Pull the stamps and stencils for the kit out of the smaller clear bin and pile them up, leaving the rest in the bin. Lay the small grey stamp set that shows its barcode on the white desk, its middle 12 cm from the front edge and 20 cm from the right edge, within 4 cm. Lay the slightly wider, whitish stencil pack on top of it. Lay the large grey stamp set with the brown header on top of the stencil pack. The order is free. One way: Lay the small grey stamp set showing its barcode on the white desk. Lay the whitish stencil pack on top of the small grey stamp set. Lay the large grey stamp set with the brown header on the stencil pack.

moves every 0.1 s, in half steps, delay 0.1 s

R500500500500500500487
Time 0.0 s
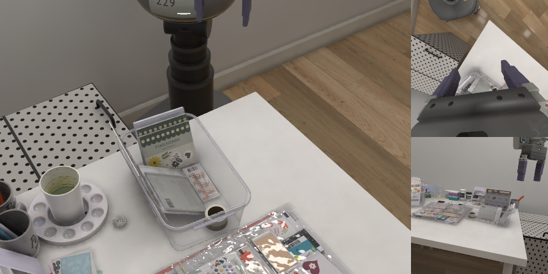C544 R505677531500600500598500478094e489562592

R494500471500490498500
R485502425497476496474
R475504382495464497500
R469506357495456495463
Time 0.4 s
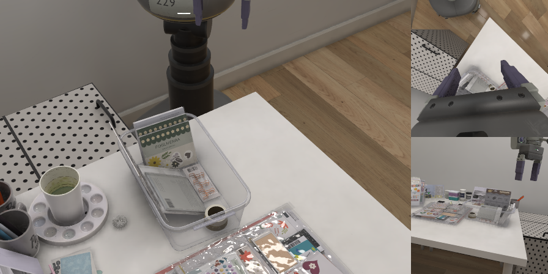C544 R504677525501600500599499485081e488564590

R468506349495452495500
R468506347495452493487
R468506347495452493500
R468506347493452493487
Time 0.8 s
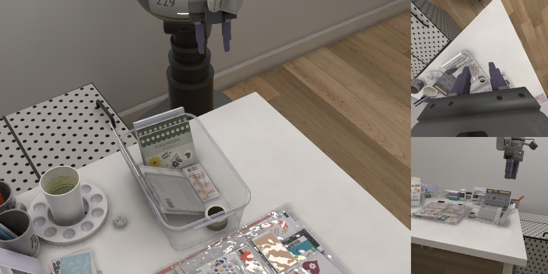C544 R499678502504600499599496510042e483575576

R467506345493452493500
R467506345493450495500
R472506375493460495500
R481506422
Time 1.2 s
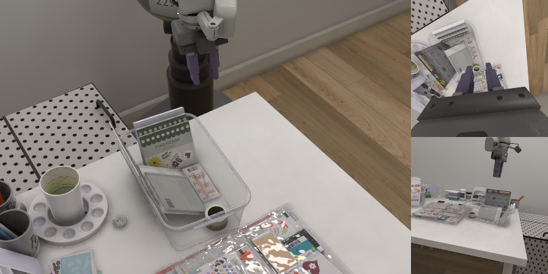C544 R494679478508600498593493535029e479593561

hold
hold
hold
hold
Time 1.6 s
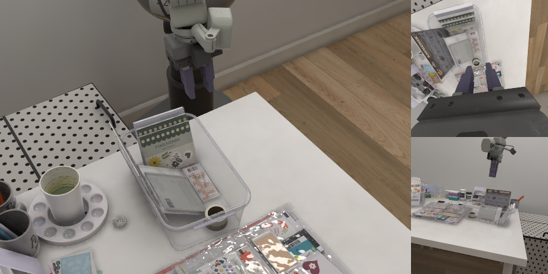C544 R492680471509600496590493542029e478605556

hold
R500508500e500512500
R502524500e500528500
R500544500e500548498
R500560500e500560498
R500572502e500566498
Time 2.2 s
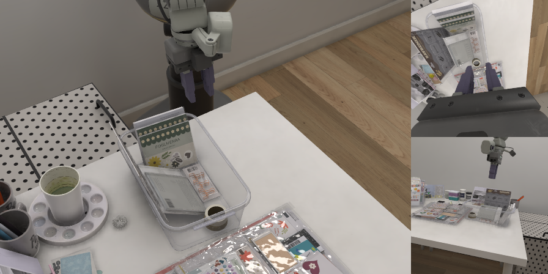C544 R492683471509599496590493542029e478608556

R500572502e500566498
R500570502e502566498
R500564500e502564498
R500562500e502562498
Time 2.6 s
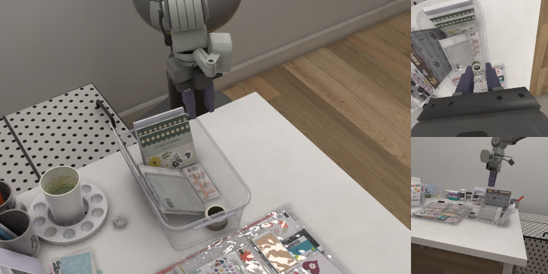C544 R492694471509600496590493542029e478618555

R500556500e500560500
R500544500e500554502
hold
hold
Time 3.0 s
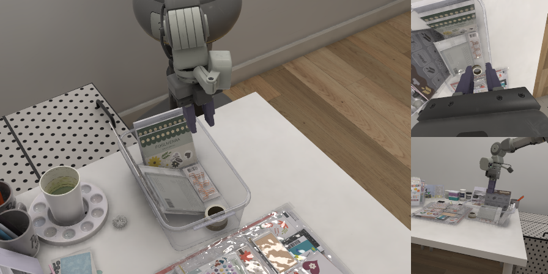C544 R492704471509600496590493542029e478629556

hold
hold
hold
R501546492498500498500
R501590482496500499500
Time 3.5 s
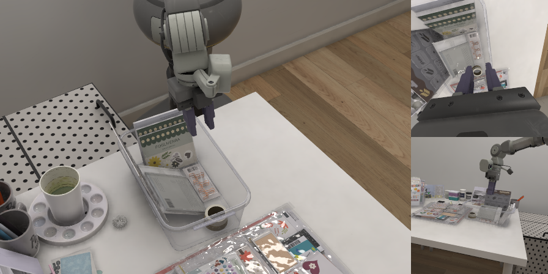C544 R492704471509599496590493542029e478630556

R502630473493500497500
R504644469493500497500
R504646469492500497500
R504642471492500497500
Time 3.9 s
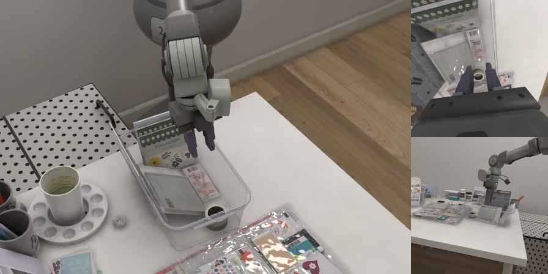C544 R493720468511599494590493543029e478639552

R501618478492500497500
R498584486492500497500
R491546491493500497500
R485520492
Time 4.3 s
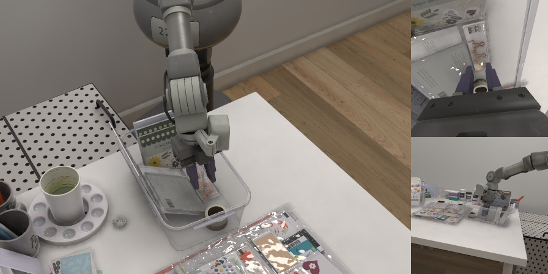C544 R493740464512599491590493543029e478654549

R478504489494500501500
R474494486493500505500
R465490483488500516500
R459492482484500527500
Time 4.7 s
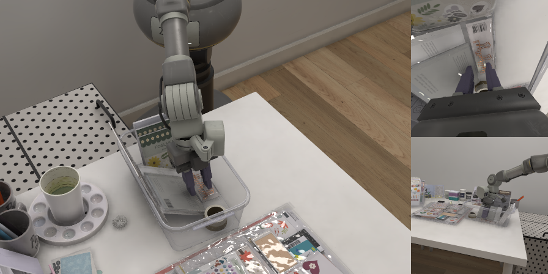C544 R490742462512598488590494543029e477656549

R454494478481500537500
R452492477478500544500
R450492475477500548500
R448494475477500550500
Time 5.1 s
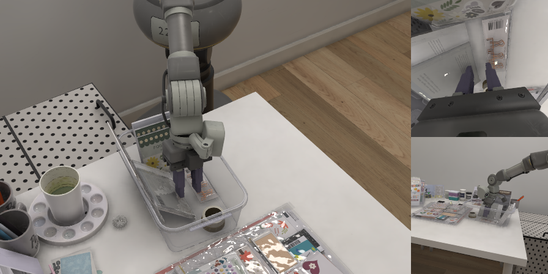C544 R484741459496598479589513543029e480651550

R450494475476500546500
R452496479480500541500
R459496482484500533500
R467496483487500524500
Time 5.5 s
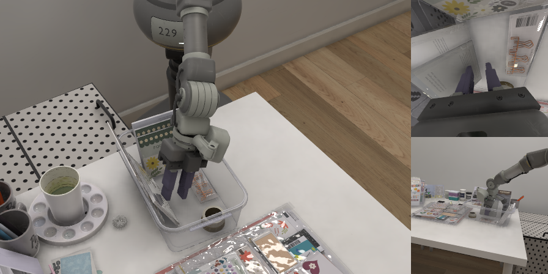C544 R476741455473591467583539540029e488650550

R483496478
R498496474493498505500
R511496466492496499500
R518498459489492495500
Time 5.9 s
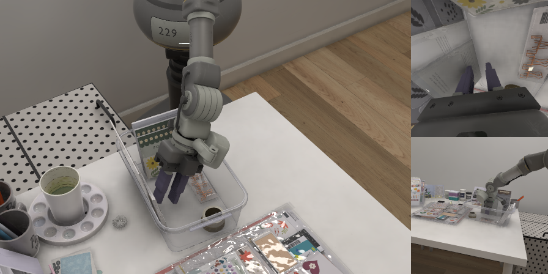C544 R472740452464585463578550537029e491653550

R520498455485490494500
R520496457485490494500
R522486469
R523472480492496497500
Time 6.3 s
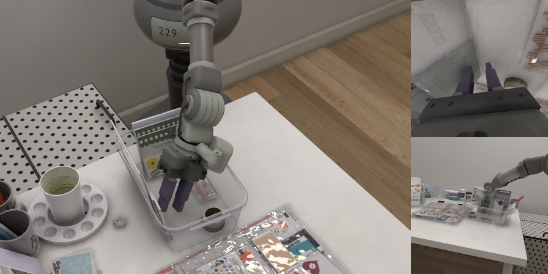C544 R475740446468584456578550538029e490658550

R524448482490494501500
R521426477484492504500
R516410469479488505500
R511404464475488506500
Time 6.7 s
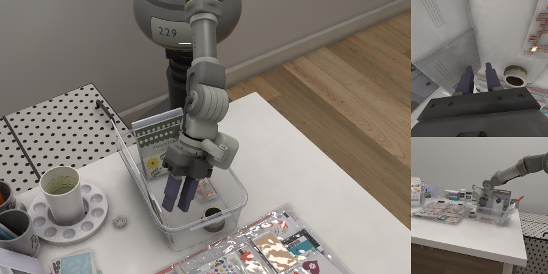C544 R478734442469581450577552537029e492655550

R504404457475486506500
R497410452477488507500
R497436462482490505500
R497462476
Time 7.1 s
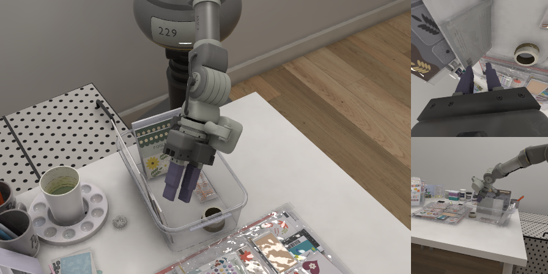C544 R479719436471573438573559535029e493647551

hold
hold
hold
hold
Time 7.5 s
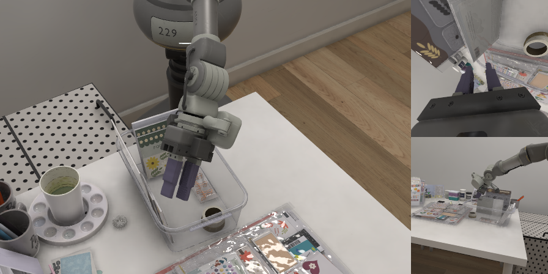C544 R479714433472570434571561534029e493646552

R478504491500502500500
R459510482500504500500
R457520480
R468530486
R487536494
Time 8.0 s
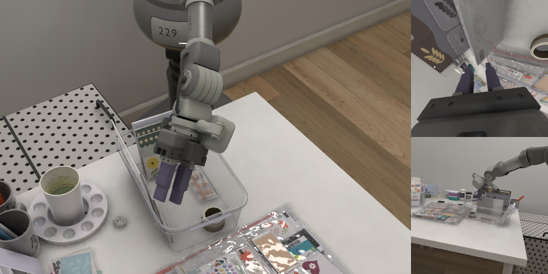C544 R474716431470570435572561533029e490651550

R498538500
R513530506
R528520514500500500497
R541516520
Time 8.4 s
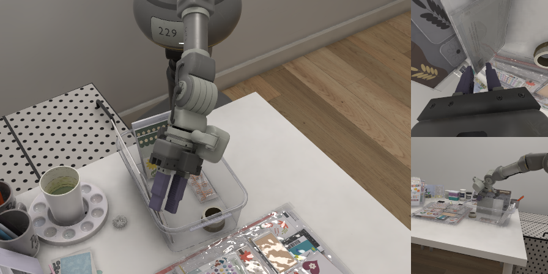C544 R473721430470570435572561533029e489656549

R550518523500500500494
R554522525
R557524528500500500495
R554528526
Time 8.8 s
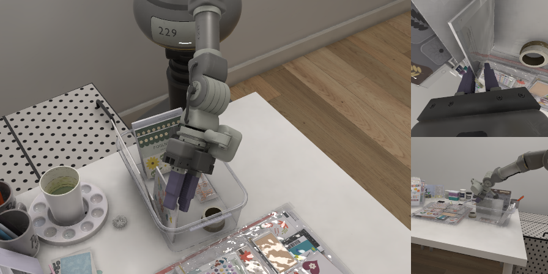C544 R480723433470569434572562533024e495653551

R552518525
R539508519
R522504511
R509502505
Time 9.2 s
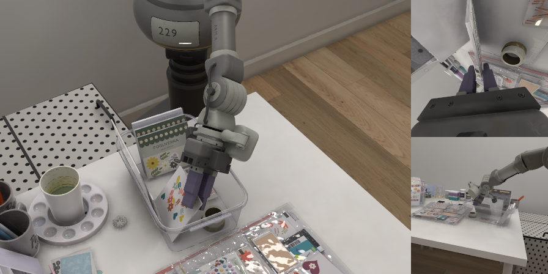C544 R488727437470569434572562533020e502651552

R500500502500500500480
hold
hold
hold
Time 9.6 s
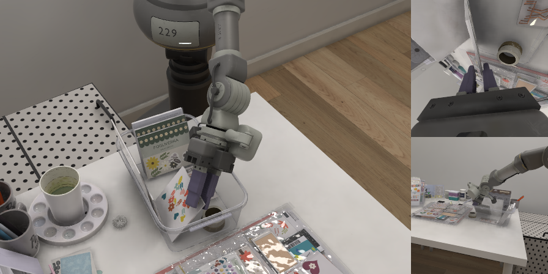C544 R489728438470569434572562533020e503651553

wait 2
R500496502
R503480504
R503458508
R504424516
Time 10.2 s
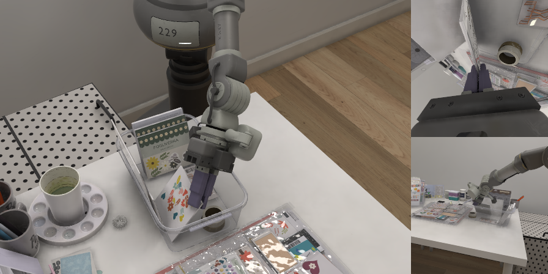C544 R489727438470569434572562533007e503651553

R505398523
R507380535
R511374547
R514382557
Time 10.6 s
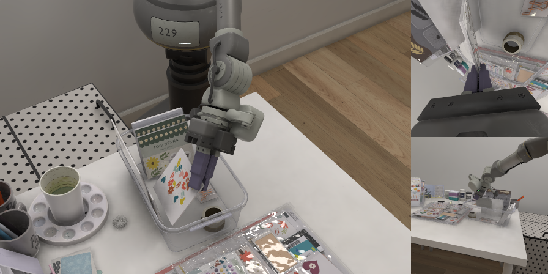C544 R490714440471569434572562533007e504638556

R517394560
R513428547
R508460527
hold
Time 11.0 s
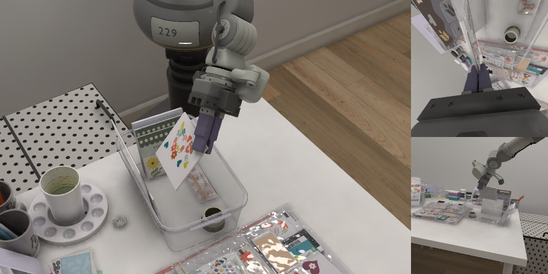C544 R493697449471569434572562533007e507621565

hold
R500498502
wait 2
R514478524495512482500
R528460551489524463500
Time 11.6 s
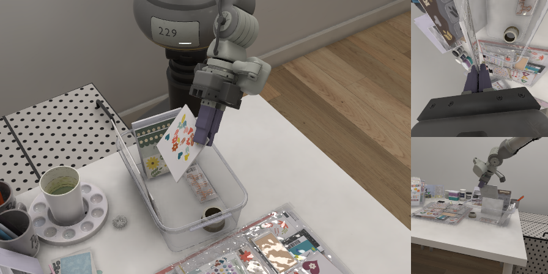C544 R493695450470569434572562533007e507619566

R539450577484538446500
R546458592481544436500
R548478596482548430500
R551496600480548428500
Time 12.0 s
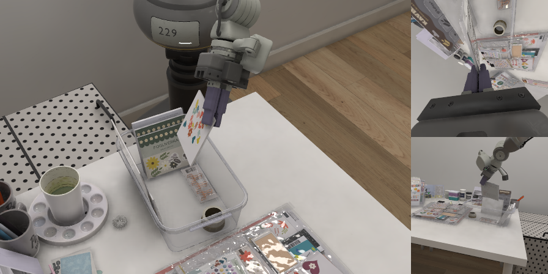C544 R498689459477571433588545517007e510609574

R549514598479548426500
R548532596479548426500
R543548589480550428500
R540562581481550428500
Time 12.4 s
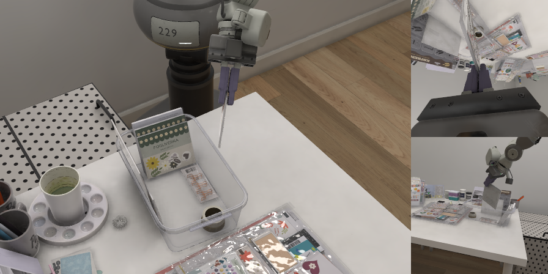C544 R506690475487570430599507489007e516601586

R536574570480550428500
R531584560480548428500
R526592551480548428500
R520596542480548428500e517544463
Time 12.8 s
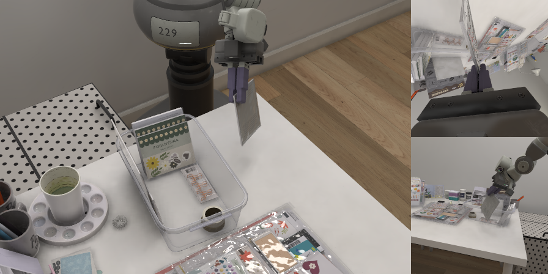C544 R512701486495565424588466465007e523602589

R515602532480548428500e511558448
R511604523480546430500e509570438
R507606517483540438500e504580433
R503604510485534450500
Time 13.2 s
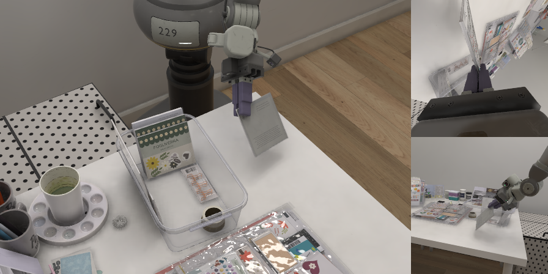C544 R515716492498557418556433452007e525610583

R501588506491522467500
R501564504495512482510
R500538502499504492506
R500518502500500498500
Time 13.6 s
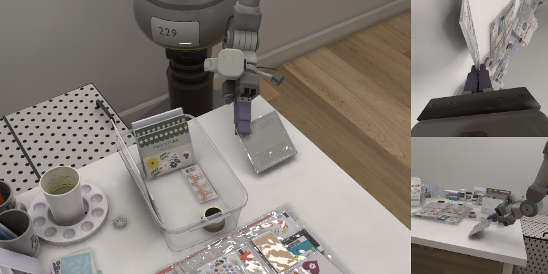C544 R516731493498552414532419450007e526622574

hold
hold
hold
R498500502500500500507
R497506505
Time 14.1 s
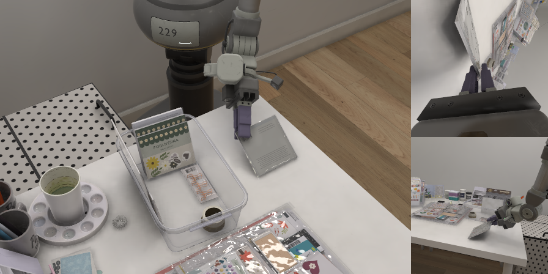C544 R516733493498552414531419450013e526624573

R495516509500500500514
R493524509
R494530511
R494534511
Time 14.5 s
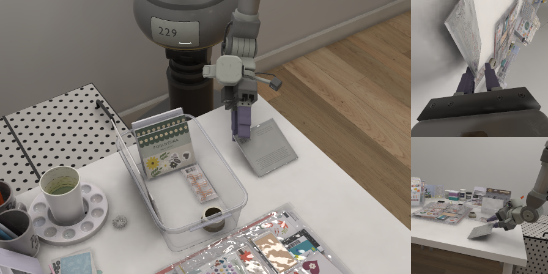C544 R515736494498552414531419450027e526625572

R494534511
R495526507
R497514505
hold
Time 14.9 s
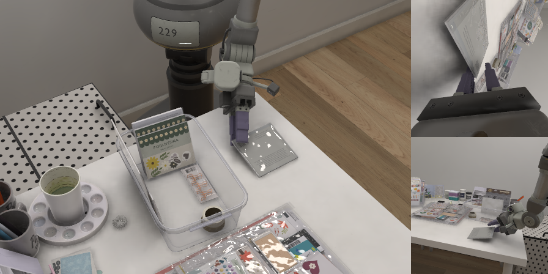C544 R514741496498552414531419451027e526630570

R500502502
hold
hold
R495500509507500505500
R488500518513500508504
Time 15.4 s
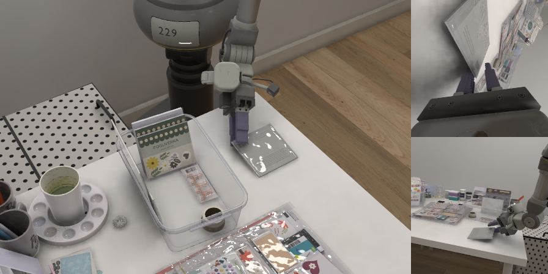C544 R514741496498552414531419450027e526630570

R480498531524500515500
R477492534531498522500e506456529
R477468525536482541500e515442546
R481442509539464561500
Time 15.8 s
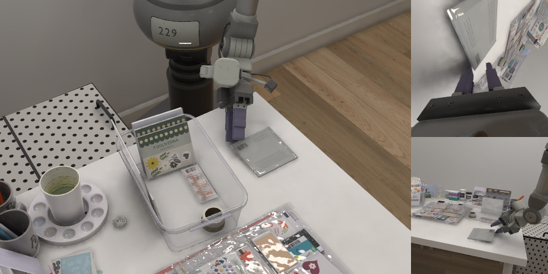C544 R512741500494562421538429441031e526626572

R478424489541448575500
R474418475544440579500
R466422460544436579500
R461428453545436576500
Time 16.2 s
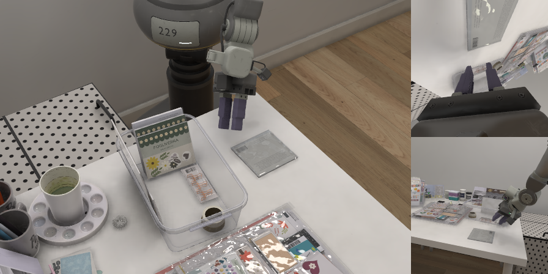C544 R508730499487574434575464445031e529617580

R454434444543436575500
R449440439543436573500
R446446433542436569500
R445452429542436565500
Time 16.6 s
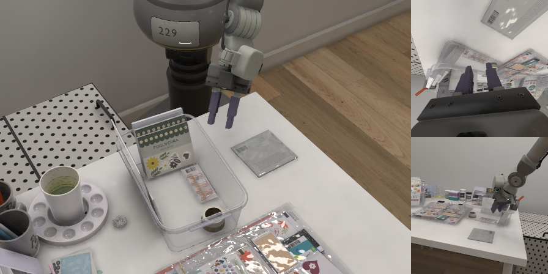C544 R502720490476581447596510472031e526613581

R445460425539438561500
R444466423537438557500
R444474421534436554500
R444480419531438548500
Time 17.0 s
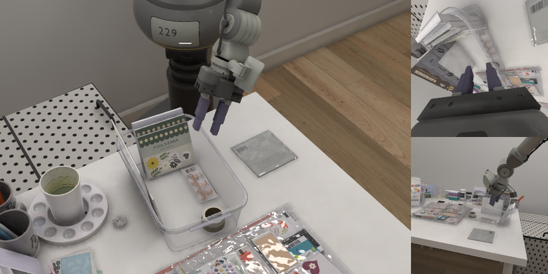C544 R493714478465582455589543511031e517614574

R444490417521452533500
R445498415510468517500
R450512416500482500500
R452526418493492491500
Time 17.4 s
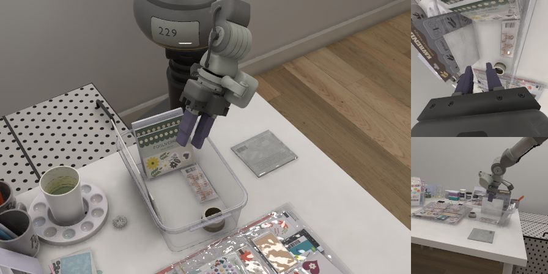C544 R484713465462581456574555538031e507620565

R459544427488496484500
R467556438487500482500
R478548459490500485500
hold
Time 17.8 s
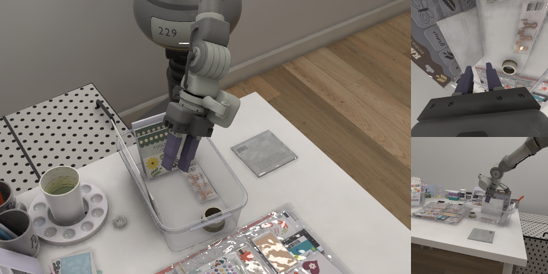C544 R478719454469581451577552537031e498629558

R497512492495500495500
R502502498
hold
hold
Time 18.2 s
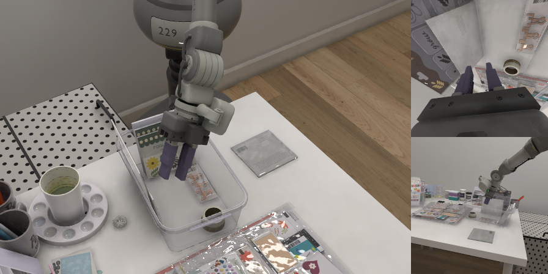C544 R477721452471581449579550536031e495633556

R493522495
R482542488
R473562484
R471564480
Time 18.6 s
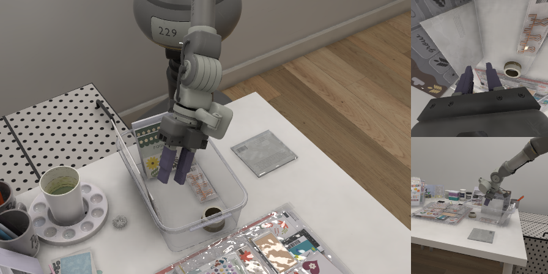C544 R475725451471581449579550536031e495635555

R471550484
R478532485
R485514482
R499504476
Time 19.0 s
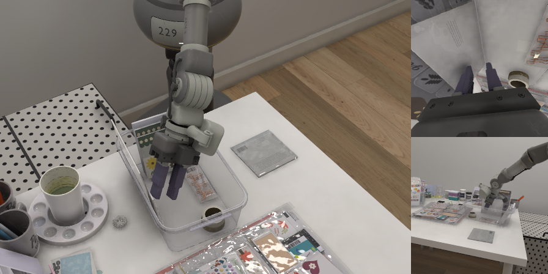C544 R471733448471581449579550536031e491643552

R510504468
R515502462
R516500459498498498500
R516498459493496497500
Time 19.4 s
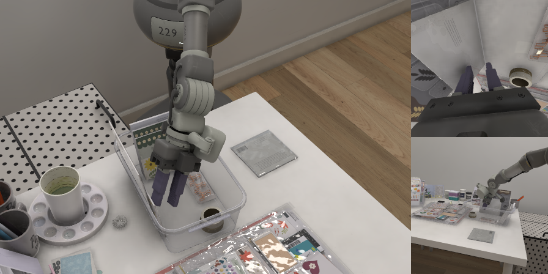C544 R473733444471581449579550536031e490649551

R520488471
R523472480494496499500
R526444484489494506500
R523422480482492513500
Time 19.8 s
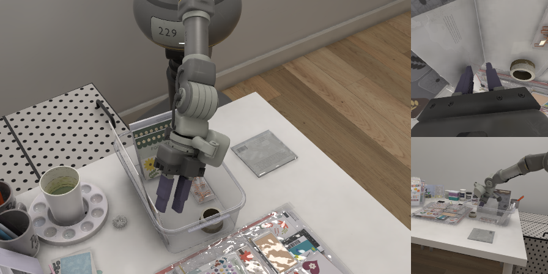C544 R475731439473580447579550536031e489655550

R514406468477490520500
R502408459475490520500
R497432464480492517500
R497460478
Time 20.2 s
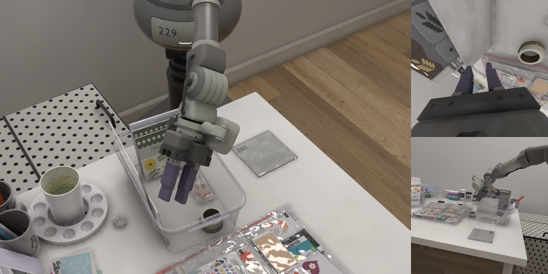C544 R477718434469571436572561533031e494648551

hold
hold
R500498500500500500500
hold
hold
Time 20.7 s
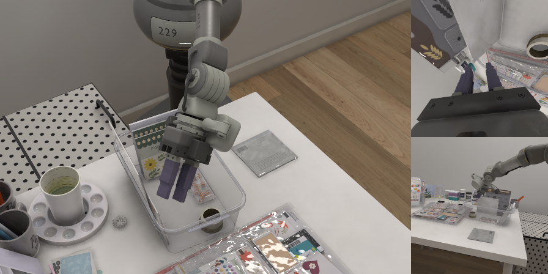C544 R477715432468567433569565532031e495648552

hold
R482504488
R467508479500498500500
R462520477
R472530486
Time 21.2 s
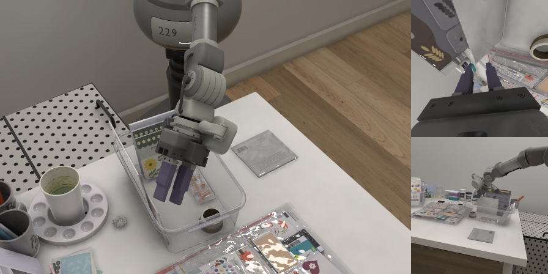C544 R475715430468568434569564532031e493650551

R487536494
R498536498
R511530506
R526520514500500500496
